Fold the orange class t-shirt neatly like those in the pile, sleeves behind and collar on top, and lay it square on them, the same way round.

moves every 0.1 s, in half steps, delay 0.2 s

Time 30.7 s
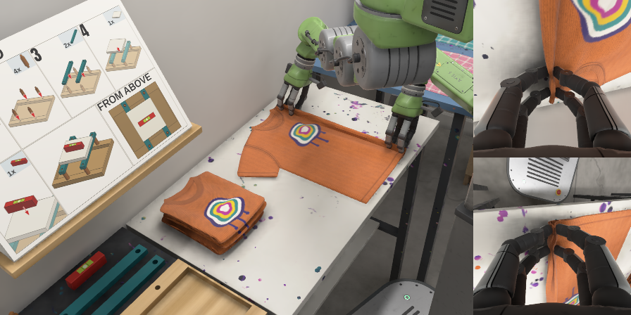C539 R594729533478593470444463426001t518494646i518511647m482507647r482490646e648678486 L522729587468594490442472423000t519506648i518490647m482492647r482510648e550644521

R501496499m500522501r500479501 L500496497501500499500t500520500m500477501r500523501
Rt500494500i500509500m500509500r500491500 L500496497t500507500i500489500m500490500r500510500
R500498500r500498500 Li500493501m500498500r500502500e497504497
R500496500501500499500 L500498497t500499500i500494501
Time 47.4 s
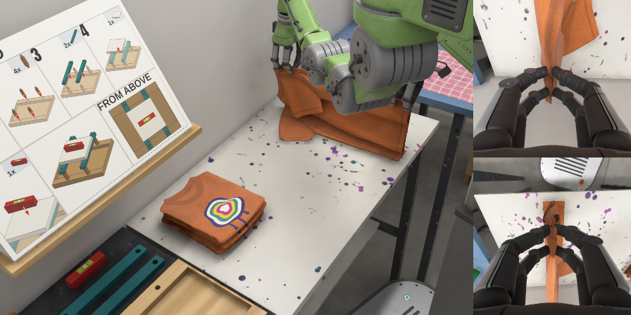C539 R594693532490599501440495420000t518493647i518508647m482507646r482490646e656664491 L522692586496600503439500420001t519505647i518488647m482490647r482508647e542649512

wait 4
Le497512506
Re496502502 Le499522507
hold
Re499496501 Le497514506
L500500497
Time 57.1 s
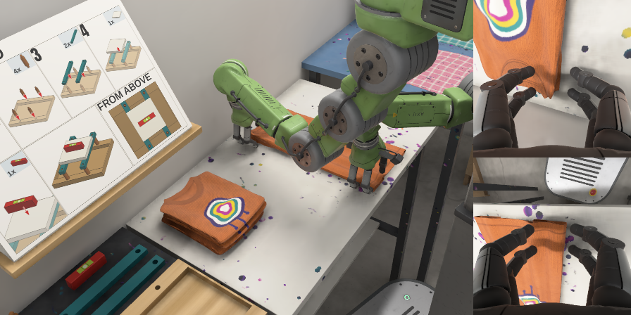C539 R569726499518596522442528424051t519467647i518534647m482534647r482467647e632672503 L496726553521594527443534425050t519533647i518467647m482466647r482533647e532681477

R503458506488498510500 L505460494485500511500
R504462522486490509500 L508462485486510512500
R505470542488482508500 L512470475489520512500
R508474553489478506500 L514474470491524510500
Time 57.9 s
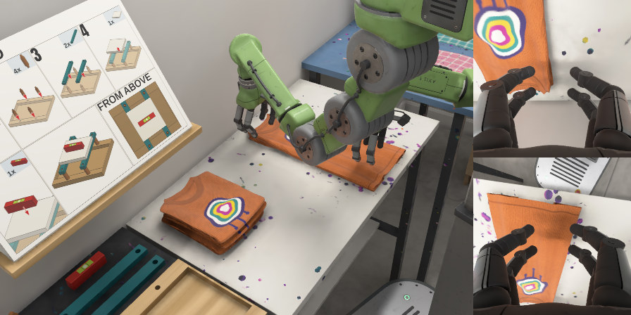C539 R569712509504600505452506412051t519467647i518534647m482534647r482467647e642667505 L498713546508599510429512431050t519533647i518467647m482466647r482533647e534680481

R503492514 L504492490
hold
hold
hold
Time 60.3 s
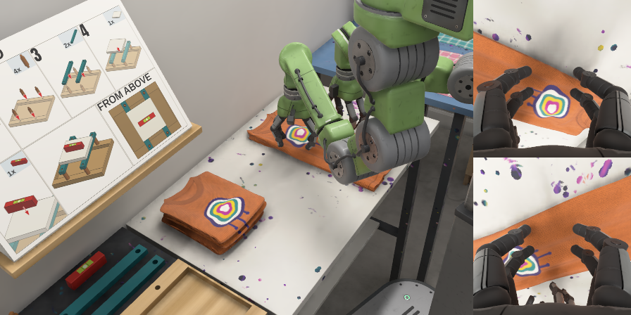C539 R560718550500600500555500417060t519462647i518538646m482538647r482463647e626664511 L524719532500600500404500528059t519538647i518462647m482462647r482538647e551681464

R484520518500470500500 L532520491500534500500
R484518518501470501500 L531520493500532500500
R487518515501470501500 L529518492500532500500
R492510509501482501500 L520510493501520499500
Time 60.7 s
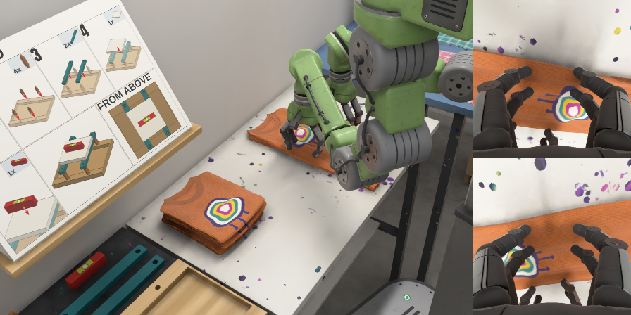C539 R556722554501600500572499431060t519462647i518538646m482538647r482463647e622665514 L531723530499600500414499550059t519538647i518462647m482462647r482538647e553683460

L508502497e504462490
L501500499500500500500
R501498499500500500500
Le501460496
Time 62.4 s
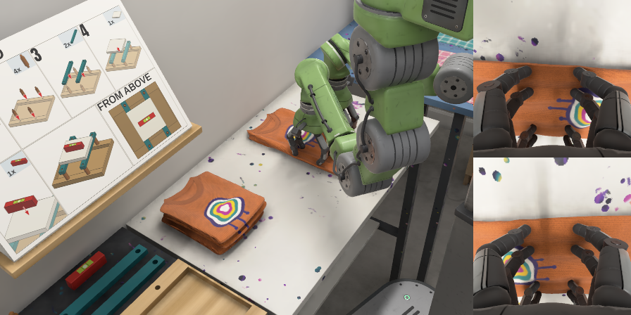C539 R554728556500600500579500439060t519462647i518538646m482538647r482463647e619667515 L534729530500600500420500560059t519538647i518462647m482462647r482538647e555685458

R501502499 L501502499
R501506499 L501504499
R501506499
R501506499 L501502499
L501504499
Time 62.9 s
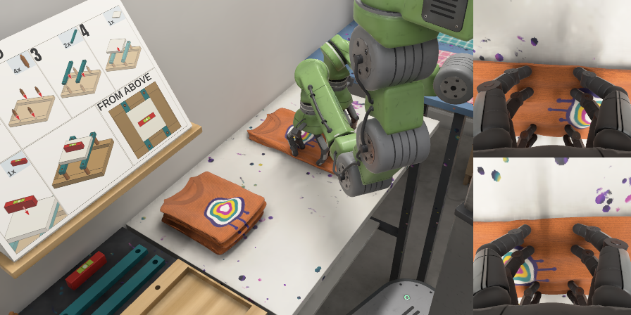C539 R554729556500600500579500439060t519462647i518538646m482538647r482463647e619667515 L534729530500600500420500560059t519538647i518462647m482462647r482538647e555685458

R501502499r500499500 Lt499500500
R501502499 Li500499500
R501504499 L500502497
L500504497t500501500
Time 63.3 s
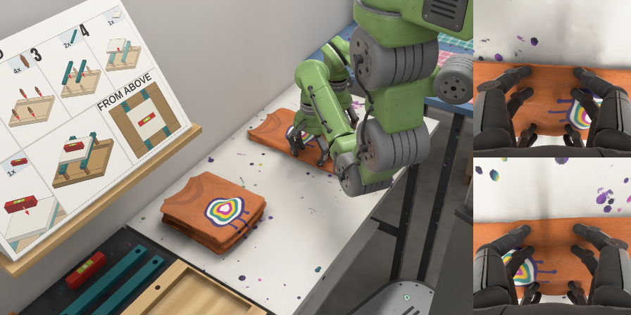C539 R554730556500600500579500439060t519462647i518538646m482538647r482462647e620667515 L534730530500600500420500560059t518538647i518462647m482462647r482538647e555685458

hold
R501504499 L500504500m500499500
hold
Rr500498500
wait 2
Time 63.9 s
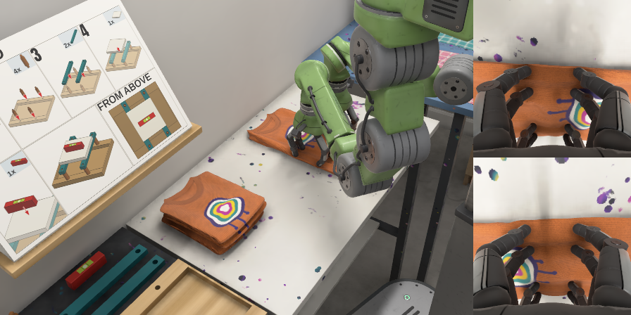C539 R554730556500600500579500439060t519462647i518538646m482538646r482463647e619667515 L534730530500600500420500560060t518538647i518462647m482462646r482538646e555685458

Rt500502500i500498500m500499500r500501500 Lt500499500i500501500m500501500r500498500
R501504499t500505500i500495500m500495500r500505500 Lt500495500i500505500m500505500r500495500
hold
R501504499t500505500i500495500m500495500r500505500 Lt500495500i500505500m500505500r500495500
Rt500505500i500495500m500495500r500505500 Lt500495500i500505500m500505500r500495500
R501506499t500505500i500495500m500495500 L501504499t500495500i500505500m500505500r500495500
Rt500505500i500495500r500504500 Lt500495500i500505500m500505500r500495500
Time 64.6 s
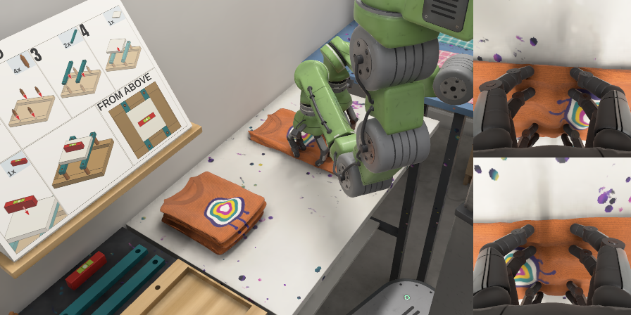C539 R554730556500600500579500439050t519468647i518533647m482534646r482466646e619667515 L534730530500600500420500560050t518532647i518466647m482466646r482534646e555685458

Rt500505500i500495500m500496500r500504500 Lt500495500i500505500m500505500r500495500
Rt500505500i500495500m500496501r500504501 Lt500495500i500505500r500495500
Rt500505500i500495500m500496501r500504501 Lt500495500i500505500m500505500r500495500
Rt500506500i500495500m500495500r500504500 Lt500495500i500505500r500495500
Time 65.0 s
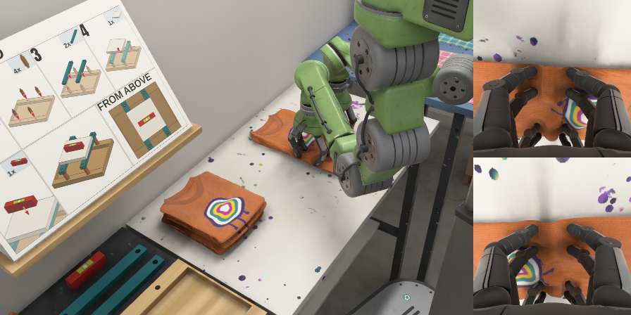C539 R554730556500600500579500439039t519474647i518528647m482530646r482470646e619667515 L534730530500600500420500560039t518526647i518471647m482470646r482529646e555685458

R504508498t500506500i500495500m500495500r500505500 Lt500495500i500505500m500504500r500495500
Rt500506500i500495500m500495500r500505500 Lt500495500i500505500m500504500r500495500
R504506498t500506500i500495500m500495500r500505500 Lt500495500i500505500m500504500r500496500
Rt500506500i500495500m500495500r500505500 Lt500495500i500505500m500504500r500496500
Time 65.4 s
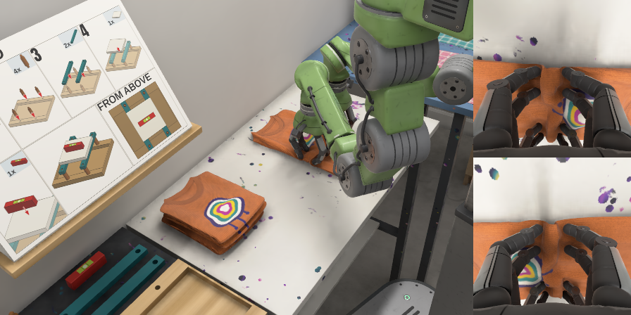C539 R554730556500600500579500439027t519480647i518523647m482526646r482474646e619667515 L534730530500600500420500560028t518521647i518476647m482474646r482524646e555685458

Rt500506500i500495500m500495500r500504500 Lt500494500i500506500m500504501r500496501
Rt500506499i500495500m500496500r500504500 Lt500494500i500506500m500504501r500496501
Rt500506500i500495500m500496501r500504501 Lt500494499i500506499m500504500r500495500
Rt500506500i500495500m500496501r500504501 Lt500494500i500506500m500506500r500494500
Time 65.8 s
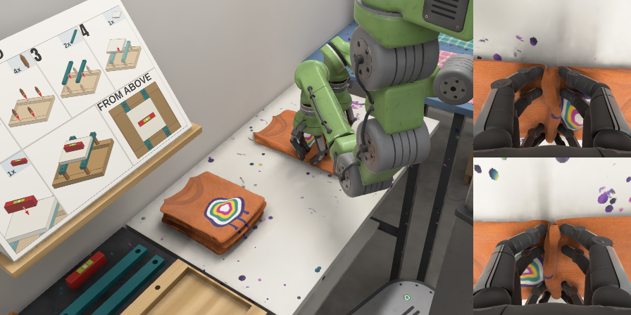C539 R554730556500600500579500439016t519486647i518519647m482522646r482478646e619667515 L534730530500600500420500560020t518516647i518480647m482477646r482521647e555685458

R503508500t500506500i500494500m500496501r500504501 Lt500494500i500506500m500506500r500494500
R503508500t500507499i500494500m500494500r500505500 Lt500494500i500506500r500494500
Rt500507499i500493499m500494500r500506500 Lt500493499i500507499m500506499r500494499
Rt500507499i500492499m500494500r500505500 Lt500493499i500508499m500506500r500494500
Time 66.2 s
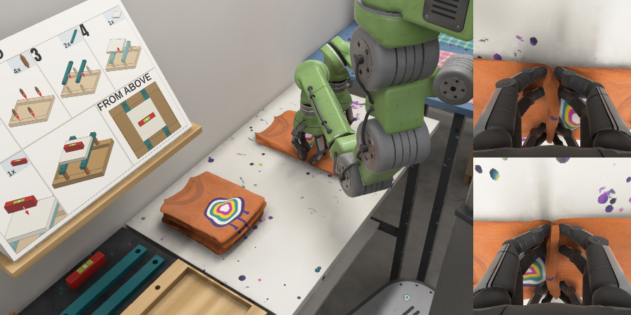C539 R554730556500600500579500439006t519493648i518515647m482518647r482483647e619667515 L534730530500600500420499560008t518509647i518485648m482482647r482515647e555685458

Rt500502499i500497499m500494500r500505500 Lt500498499i500504499m500506500r500494500
R503508497m500493500r500506500 L500504497m500506500r500494500
Rm500493499 Lm500508499r500492499
Rm500498499r500507500 Lm500503499r500494499
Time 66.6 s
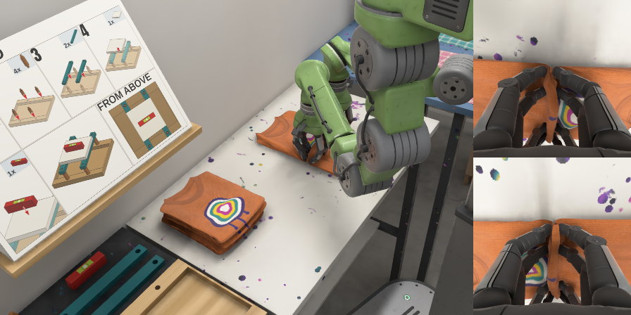C539 R554730556500600500579500439004t519494648i518514648m482513648r482488647e619667516 L534730530500600500420500560006t518507648i518486648m482485648r482511648e555685458

R503508500t500505498i500492497m500492497r500506497 Lt500490496i500516494m500514494r500486494
Rt500514493i500479491m500479491r500519491 L500504497t500481490i500528486m500527486r500474485
Rt500522487i500468482m500468482r500529482 Lt500475485i500537477m500536478r500465477
Rt500525485i500464479m500464478r500533479 Lr500467478
Li500536478r500468479
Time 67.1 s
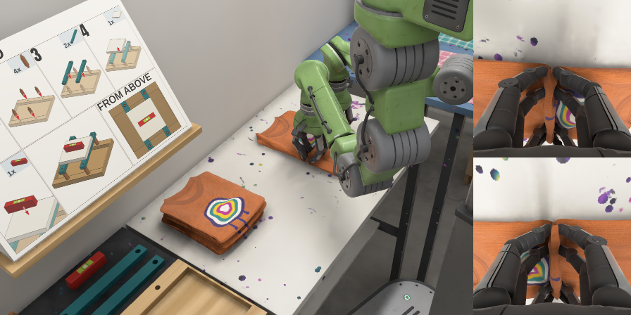C539 R554730556500600500579500439002t519495647i518513647m482511647r482491647e619667516 L534730530500600500420500560002t518506647i518488648m482487647r482507647e555685458

L501504499
R503508497
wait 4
L500506500
hold
L500504497
Rm500466479
hold
L501504499
hold
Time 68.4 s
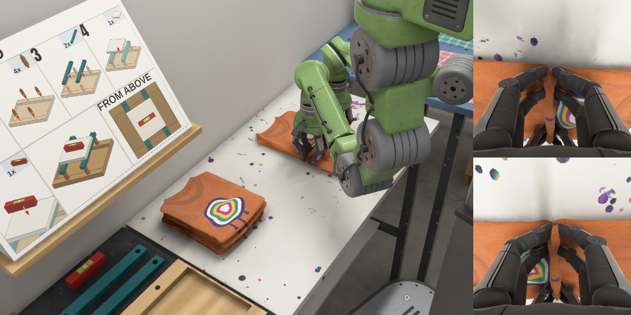C539 R554730556500600500579500439001t519495647i518513647m482510647r482492646e619667515 L534730530500600500420500560002t518506646i518488647m482487647r482507646e555685458

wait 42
R504502498 L500498497
R504494498 L499492499
R503488500 L499486499500502500500
R501482499500498500500 L501482499
R501480499 L503480497
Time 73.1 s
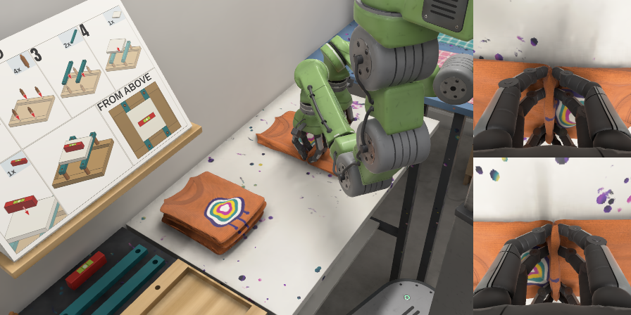C539 R554729556500600500579500439001t519495647i518513647m482510647r482492646e619667515 L534729530500600500420500560002t518506646i518488647m482487647r482507646e555685458

R501478499 L501478499
R501476499501500501500 L501474499501500501500
R501470499504500504500 L500470497503500506500
R503470497505500507500 L501468499505500507500
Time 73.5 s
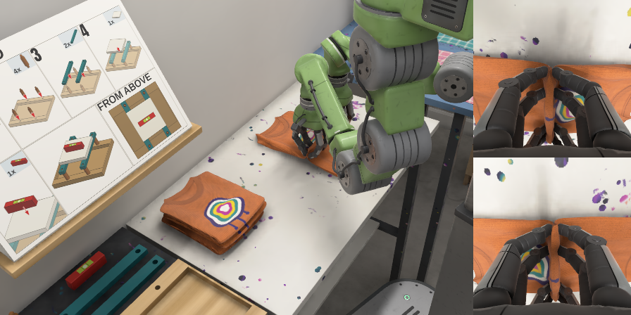C539 R554725556500600500580500440001t519495647i518513647m482510647r482492646e620666515 L534725530500600500421500561002t518506646i518488647m482487647r482507646e554684458

R501468499505500507500 L501468499505500507500
R503468497505500507500 L503468497505500507500
R501468499505500507500 L501466499505500507500m500534480
R501470499506500505500e506500497 L501468499505500507500e503484494
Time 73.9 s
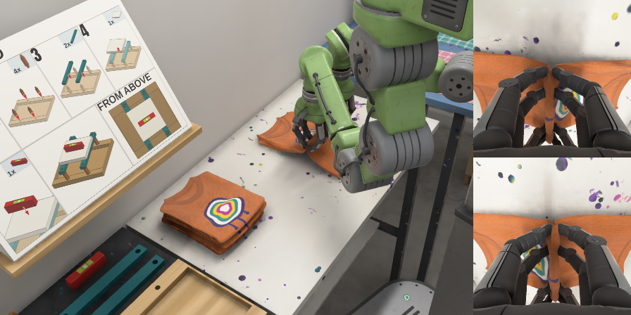C539 R554719556495600504580506440001t519495647i518513647m482510647r482492646e622665514 L534719530495600503421494560002t518506646i518488647m482488647r482507646e555682458

R503468500506500505500 L501468499505500507500
R501466499505500507500 L501468499505500507500
R503470497505500507500 L501468499506500505500
R501468499505500507500 L503466497506500505500
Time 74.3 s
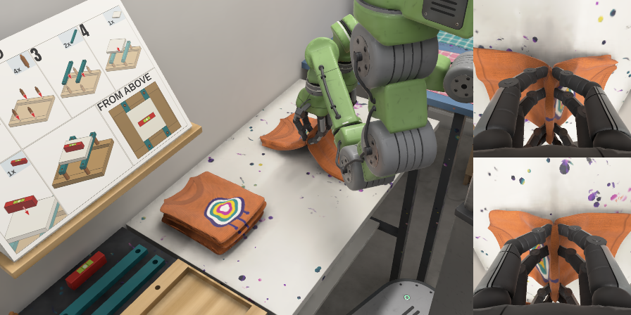C539 R554712556491599507579512440001t519495647i518513647m482510646r482492646e624664512 L534712530491599507421488560002t518506646i518488647m482488647r482507646e556680456

R501468499506500505500 L503466497505500507500
R501464499506500508500 L501464499506500508500
R501460499508500510500 L500462497508500512500
R503460500509500511500 L500458497509500514500
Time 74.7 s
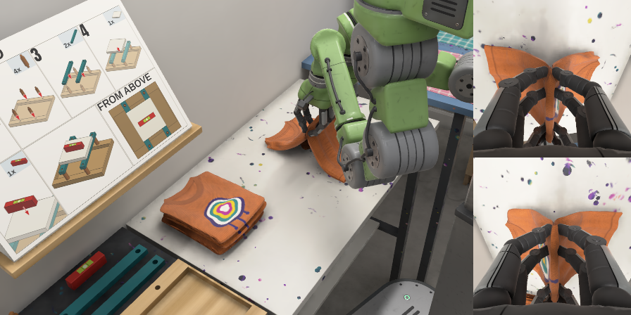C539 R554706556486598511579517441001t519495647i518513647m482510646r482492646e626664511 L534705530486599510422483560002t518506646i518488647m482488646r482507646e556678456

R503460497510500512500 L503458497510500512500
R503460497509500514500 L503458497509500511500
R501460499508500512500 L501460499508500512500
R503460500509500511500 L501460499508500512500
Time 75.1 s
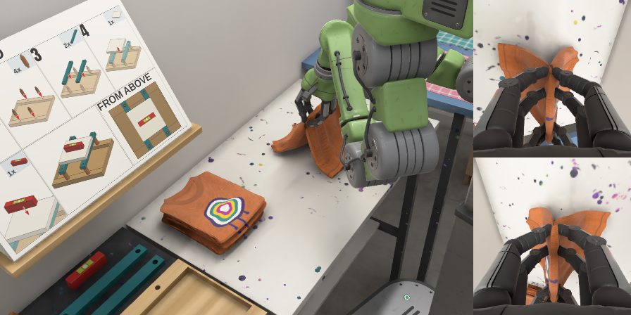C539 R554698556478596517577528442001t519495647i518513647m482510646r482491646e630663509 L534697530478596517424472558002t518506646i518488647m482488646r482507647e557676454

R501458499510500512500e511510494 L501460499510500512500
R501458499510500512500e508518494 L501458499510500512500
R501460499509500511500 L503458497509500514500
R501458499509500511500 L501458499508500512500
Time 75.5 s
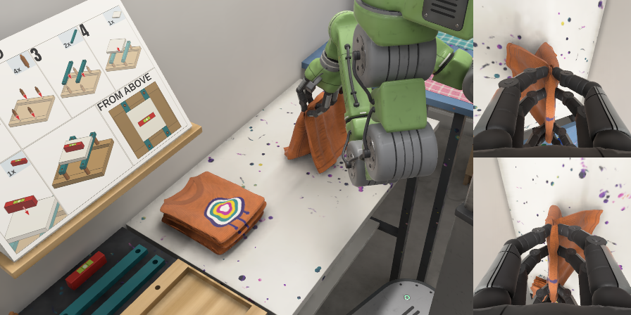C539 R554689556470592523574538444001t519495647i518513647m482510646r482491646e633664507 L533688530470593523426462556001t518506647i518488647m482488646r482507647e558674453

R503460497509500514500e507502495 L501460499509500511500e503472479
R501460499509500514500e512502492 L501460499510500512500e501478482
R500460497510500512500e507500495 L503460497510500512500e502484486
R501462496509500511500e511500494 L503460497509500514500e501498496
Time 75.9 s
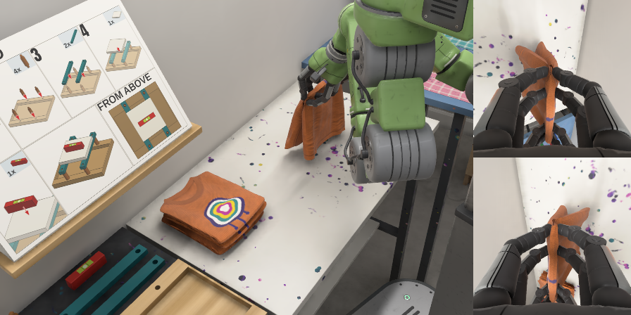C539 R554681557462588529570548447001t519495647i518512647m482510646r482491646e634666506 L533680530462588528430453554001t518506647i518488647m482488646r482507647e558672451

R501458499509500514500e507500495 L500458497509500514500e501492496
R501460499509500514500e508502494 L501460499510500512500
R501462499509500511500e508502497 L501462499509500511500e500500497
R501476499507500507500e504502498 L501474499e500496500
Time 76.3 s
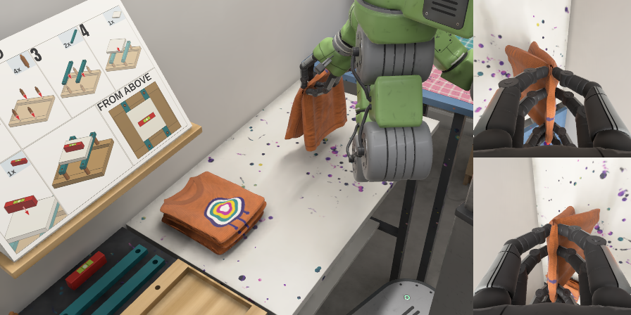C539 R553672557454582534566557451001t519495647i518512647m482510646r482491646e637666505 L533671530454582534435443550001t518506647i518488647m482488646r482508647e559669450

Rm500467480e501500499 Le500496500
hold
R501500499 L500500500501500501500
hold
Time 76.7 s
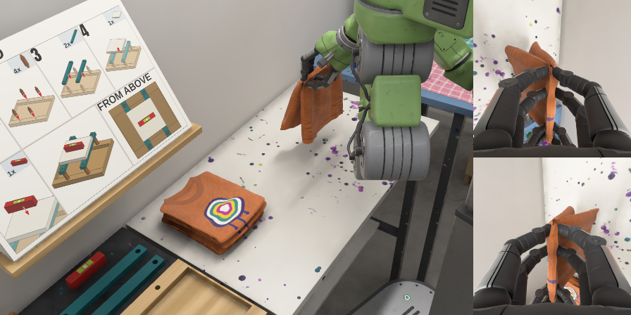C539 R553668557451579538563562453001t519495647i518512647m482510646r482491646e638666504 L533667530451579537437439548001t518506647i518488647m482488646r482508647e559668449

hold
hold
hold
hold
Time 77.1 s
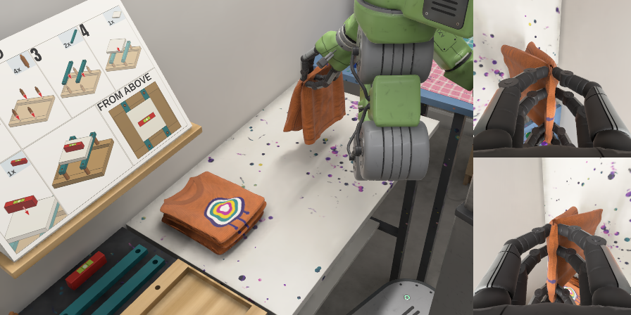C539 R554668557451579537563561453001t519495647i518512647m482510646r482491646e638666504 L533667530451579537437438548001t518506647i518488647m482488646r482508647e559668449

hold
hold
hold
hold
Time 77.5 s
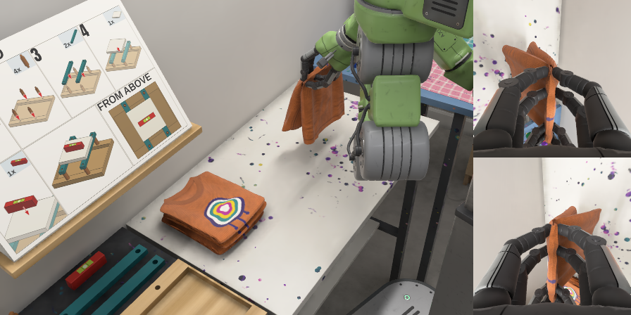C539 R554668557451579537563561453001t519495647i518512647m482510646r482491646e638666504 L533667530451579537437439548001t518506647i518488647m482489646r482508647e559668449

hold
hold
hold
hold
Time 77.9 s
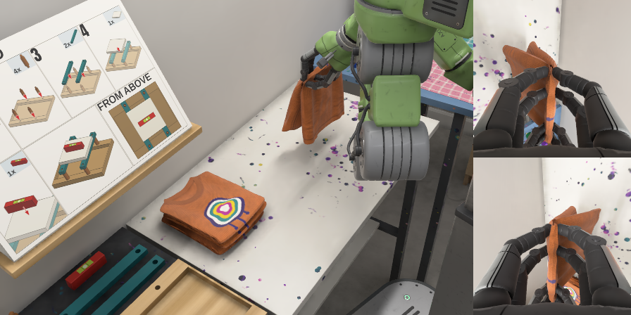C539 R554668557451579537563561453001t519495647i518512647m482510646r482491646e638666504 L533667530451579537437439548001t518506647i518488647m482489646r482508647e559668449

hold
hold
hold
hold
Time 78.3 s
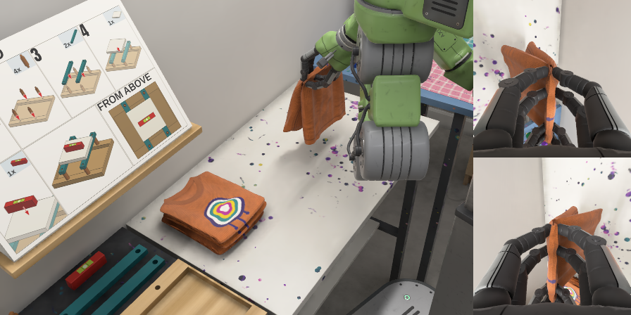C539 R554668557451579537563561453001t519495647i518512647m482510646r482491646e638666504 L533667530451579537437439548001t518506647i518488647m482489646r482508647e559668449

hold
hold
hold
hold
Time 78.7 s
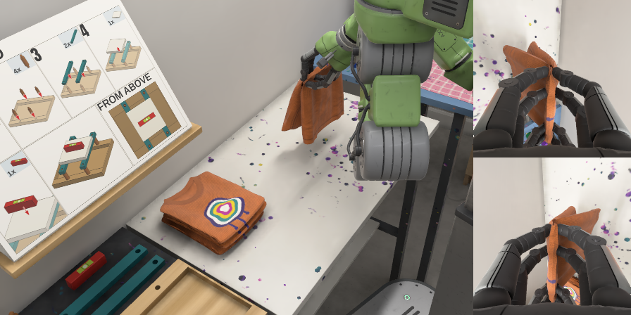C539 R554668557451579537563561453001t519495647i518512647m482510646r482491646e638666504 L533667530451579537437439548001t518506647i518488647m482489646r482508647e559668449

hold
hold
hold
hold
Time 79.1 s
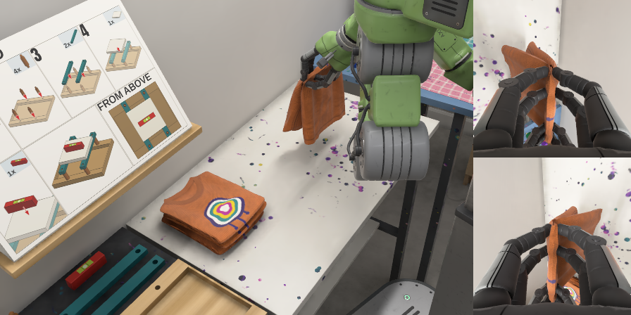C539 R554668557451579537563561453001t519495647i518512647m482510646r482491646e638666504 L533667530451579537437439548001t518506647i518488647m482489646r482508647e559668449

hold
hold
hold
hold
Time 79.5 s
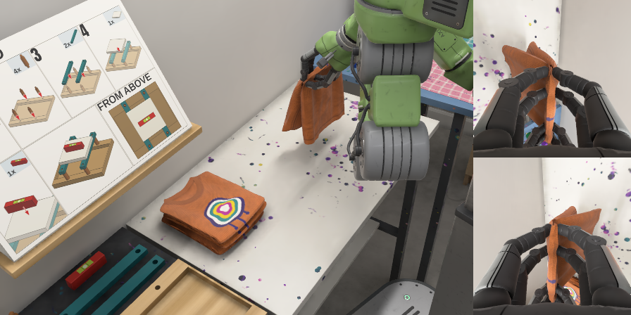C539 R554668557451579537563561453001t519495647i518512647m482510646r482491646e638666504 L533667530451579537437439548001t518506647i518488647m482489646r482508647e559668449

hold
B499502501
B496508504
B490518510
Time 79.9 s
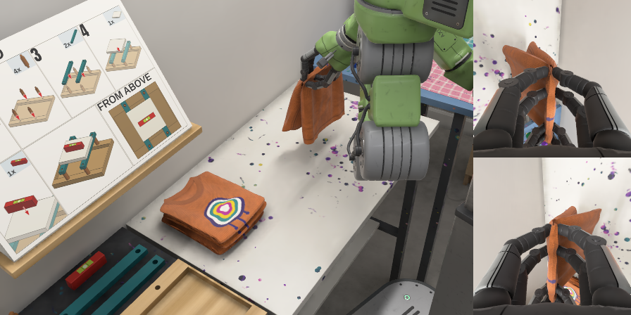C539 R554668557451579537563561453001t519495647i518512647m482510646r482491646e638666504 L533667530451579537437439548001t518506647i518488647m482489646r482508647e559669449

R498498493500500500500 B483529516
B477538521
B473546525
B469552528
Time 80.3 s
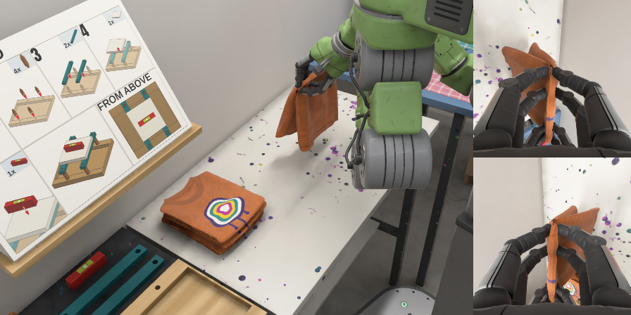C539 R549669550450579535564561454001t519495647i518512647m482510646r482491646e634666498 L529667523450579535436439547001t518506647i518488647m482489646r482508647e556668441

B467557531
Lt501476486 B465559533
B465559533
B465558532
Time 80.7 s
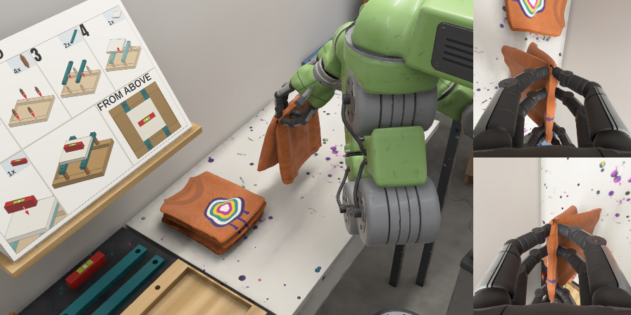C539 R533668521448579532568561460001t519495647i518512647m482510646r482491646e622666477 L515667492447579532433439541001t518506647i518488647m482489646r482508647e549668415

L503498497 B467556531
B469551528
B474544525
B479536520
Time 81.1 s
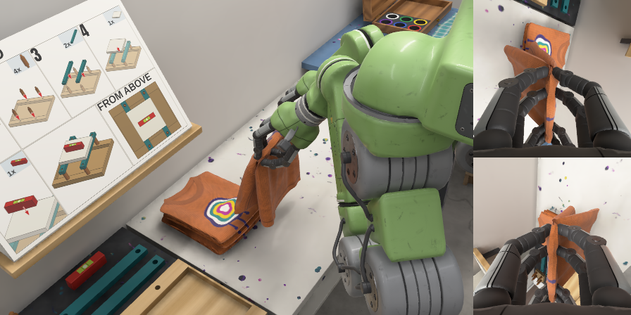C539 R515668483445579526572561467001t519495647i518512647m482510646r482491646e610666452 L501667453444579526429439534001t518506647i518488647m482489646r482508647e543668383

B485526515
B490516509
B496507504
hold
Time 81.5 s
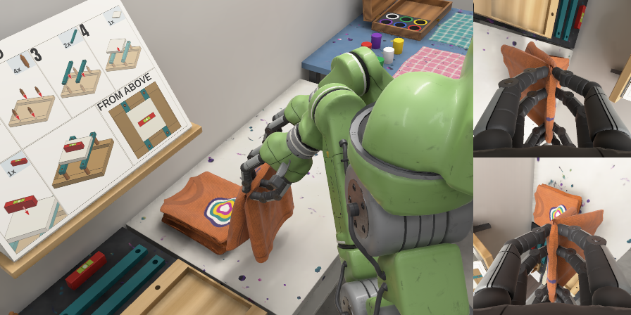C539 R508668462443579524573561471001t519495647i518512647m482510646r482491646e604666435 L496667432443579524427438530001t518506647i518488647m482489646r482508647e541668362

hold
hold
hold
hold
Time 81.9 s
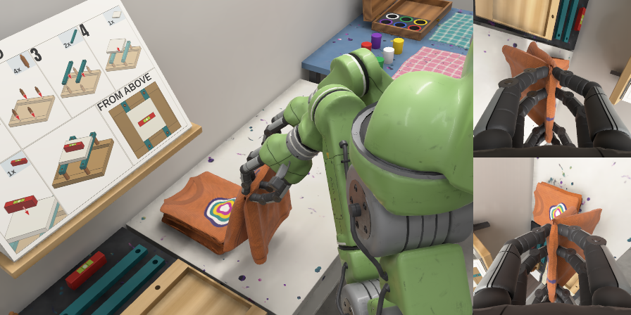C539 R508669463443579523573561471001t519495647i518512647m482510646r482491646e603666434 L496667432443579523427439530001t518506647i518488647m482488646r482508647e541668360

hold
hold
hold
hold
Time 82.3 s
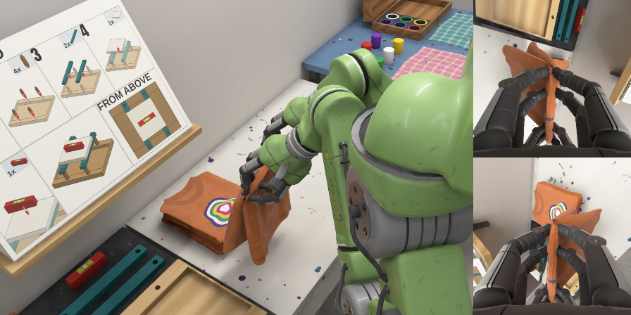C539 R508668462443579523573561471001t519495647i518512647m482510646r482491646e603666434 L495667431443579523427438530001t518506647i518488647m482489646r482508647e541669360

hold
hold
hold
hold
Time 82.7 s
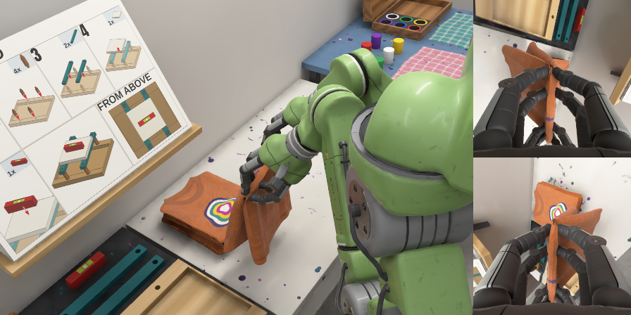C539 R508669462443579523573561471001t519495647i518512647m482510646r482491646e603666433 L495667431443579523427439530001t518506647i518488647m482489646r482508647e541669360

hold
hold
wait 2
R497498502503502505500 L493500504503502505500
R491498508506506513500 L486500511506504513500
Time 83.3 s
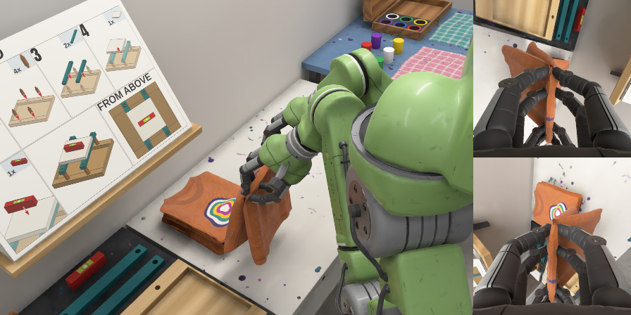C539 R508669462443579523573561471001t519495647i518512647m482510646r482491646e603666434 L495667431443579523427438530001t518506647i518488647m482489646r482508647e541669360

R490498511508506516500 L483498513508506516500
R490498511507506515500 L483498513507508515500
R489498509507506515500 L483498513509508514500
R489498509508508516500 L483498513510506515500
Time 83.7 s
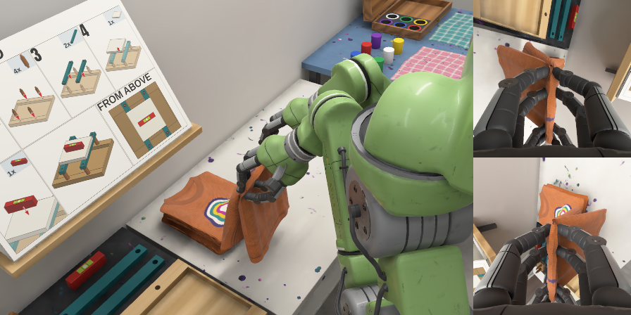C539 R506668464439574527568567471001t519495647i518512647m482510646r482491646e604668433 L493667433438574527432433530001t518506647i518488647m482489646r482508647e541672360

R489498509508508516500 L483498513508506516500
R488498510508508516500 L483498513508506516500
R488498510507506515500 L483500513507506515500
R489498509507506515500 L483500513509506514500
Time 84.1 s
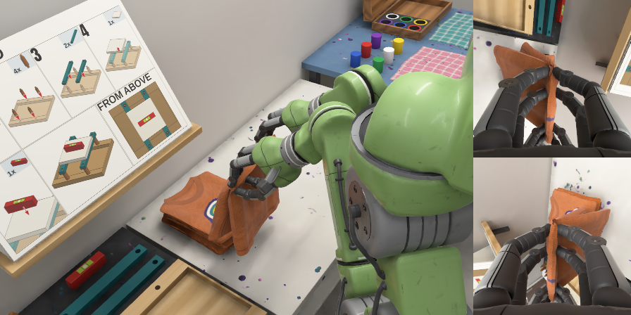C539 R504668466433566534559575471001t519495647i518512647m482509646r482491647e607672433 L489667437433566534441425530001t518506647i518489647m482489646r482508647e541676359

R490498511508506516500 L483498513510506515500
R490498511508506516500 L483498513508506516500
R489500509508506516500 L484500512508506516500
R489500509510506515500 L484500512510506515500
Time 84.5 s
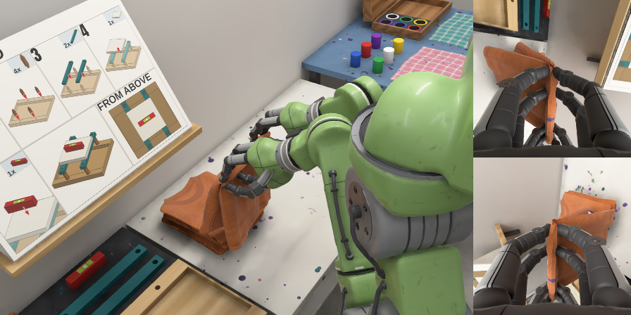C539 R501667469428557540550582472001t519495647i518512647m482509646r482491647e609675433 L485667440428557540450418528001t518506647i518489647m482489645r482508647e542680357

R489500509511506517500 L485502510512506516500i500535479
R489500509511506517500 L483502511512506516500
R489502509511504517500 L484502512511504517500
R489502509511504514500 L484500512510504515500
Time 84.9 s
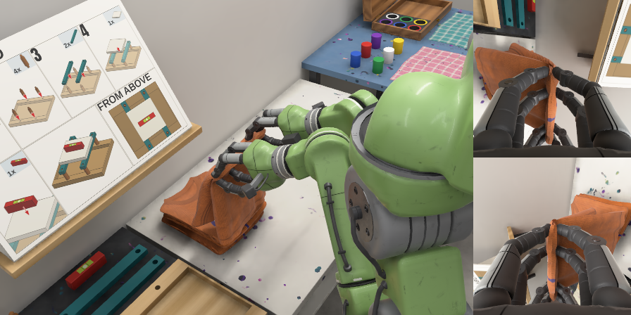C539 R498667471425546547539589476001t519495647i518512647m482509646r482491647e611677432 L481667443424546546460411524001t518506647i518489647m482489645r482508647e542682353

R489502509511504514500 L486502511510504515500
R488500508510506515500 L486502511512506516500r500466477
R488502508511506517500 L484502512512506516500m500532482
R489502509511504517500 L483502511511506517500
